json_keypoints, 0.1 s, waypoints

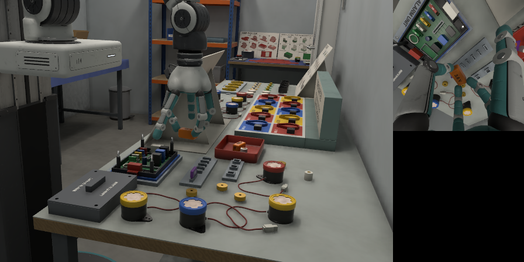R 478 -89 919, 1 0 -100, 99 -12 1, 41, tips 0 -29 146, 101 -32 139, 15 21 146, -18 24 147, -100 -33 140. Base. Camera 718 -952 1168, -24 93 -28, 97 26 4
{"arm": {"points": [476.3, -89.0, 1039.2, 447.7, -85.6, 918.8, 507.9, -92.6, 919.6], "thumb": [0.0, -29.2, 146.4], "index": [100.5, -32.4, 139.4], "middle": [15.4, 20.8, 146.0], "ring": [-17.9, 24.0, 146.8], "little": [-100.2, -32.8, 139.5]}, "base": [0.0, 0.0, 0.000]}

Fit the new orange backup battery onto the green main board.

{"arm": {"points": [409.9, -126.7, 1042.7, 386.7, -128.4, 922.7, 433.1, -125.3, 922.7], "thumb": [0.0, -25.0, 145.0], "index": [101.0, -32.8, 139.1], "middle": [12.4, 19.8, 145.0], "ring": [-14.7, 19.2, 144.9], "little": [-101.2, -32.8, 138.5]}, "base": [-0.2, -0.3, 0.000]}
